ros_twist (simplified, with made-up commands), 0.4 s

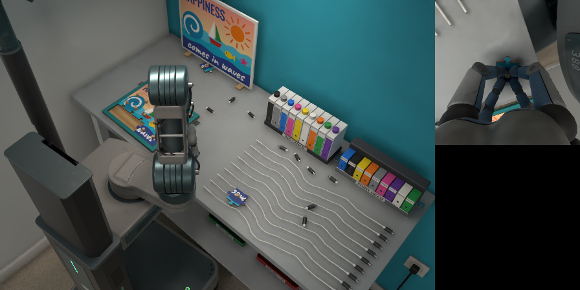R 274 -18 32, 0 0 -100, -19 98 0, 20, tips 0 -19 158, 19 0 158, 0 20 158, -20 0 158. Base. Camera -429 -682 1270, 51 37 -77, 60 -80 1

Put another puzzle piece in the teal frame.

twist: {linear: {x: -0.001, y: 0.000, z: -0.011}, angular: {x: 0.00, y: 0.00, z: 0.00}}
gripper: {position: 0.007}
thumb: {thumb_x: 0.000, thumb_y: 0.015, thumb_z: 0.000}
index: {index_x: -0.018, index_y: 0.000, index_z: 0.000}
middle: {middle_x: 0.000, middle_y: -0.018, middle_z: 0.000}
ring: {ring_x: 0.019, ring_y: 0.000, ring_z: 0.000}
cmd_vel: {linear: {x: 0.000, y: 0.000}, angular: {z: 0.000}}
